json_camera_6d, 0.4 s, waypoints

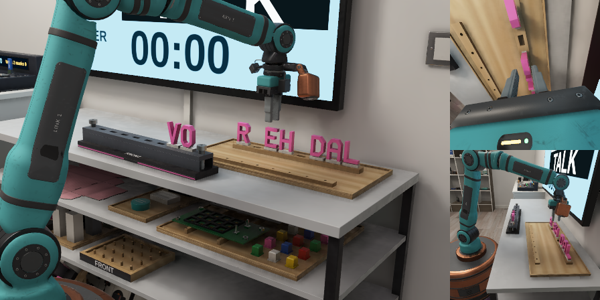R 136 -95 1544, -3 97 25, 60 -19 78, 28. Base. Camera 416, 3 -97 -25
{"arm": {"position": [0.136, -0.095, 1.544], "rotation": [-0.797, -0.176, 0.577, 0.603, -0.186, 0.776], "gripper": 0.028}, "base": [0.000, 0.000, 0.000]}

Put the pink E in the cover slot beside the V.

{"arm": {"position": [0.136, -0.016, 1.565], "rotation": [-0.797, -0.174, 0.579, 0.604, -0.190, 0.774], "gripper": 0.028}, "base": [0.000, 0.000, 0.000]}
